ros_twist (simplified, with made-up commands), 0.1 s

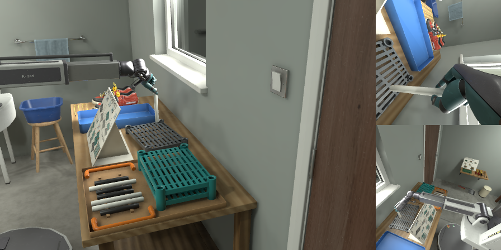R 805 273 250, 60 17 -78, -23 97 3, 0, tips 14 34 122, 15 64 123, 7 33 73, -8 29 66, -17 31 59. Base. Camera 618 -1507 738, 19 91 -36, 98 -21 -2

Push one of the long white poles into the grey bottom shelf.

twist: {linear: {x: 0.070, y: 0.243, z: -0.009}, angular: {x: -0.02, y: 0.02, z: -0.22}}
gripper: {position: 0.000}
thumb: {thumb_x: 0.000, thumb_y: 0.000, thumb_z: 0.000}
index: {index_x: 0.000, index_y: 0.000, index_z: 0.000}
middle: {middle_x: 0.000, middle_y: 0.000, middle_z: 0.000}
ring: {ring_x: 0.000, ring_y: 0.000, ring_z: 0.000}
little: {little_x: 0.000, little_y: 0.000, little_z: 0.000}
cmd_vel: {linear: {x: 0.000, y: 0.000}, angular: {z: 0.00}}
